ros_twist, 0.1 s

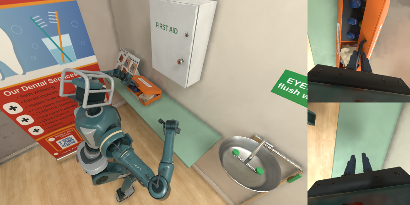R 416 -294 123, 41 24 -88, 77 43 47, 20. L 455 314 165, 62 0 -78, 78 0 62, 13. Base. Camera -4 -684 935, 41 60 -69, 81 -59 -4

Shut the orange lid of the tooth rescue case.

right_twist: {linear: {x: 0.000, y: 0.000, z: 0.000}, angular: {x: 0.00, y: 0.00, z: 0.00}}
right_gripper: {position: 0.020}
left_twist: {linear: {x: -0.006, y: 0.000, z: -0.009}, angular: {x: 0.00, y: 0.00, z: 0.00}}
left_gripper: {position: 0.013}
cmd_vel: {linear: {x: 0.000, y: 0.000}, angular: {z: 0.00}}
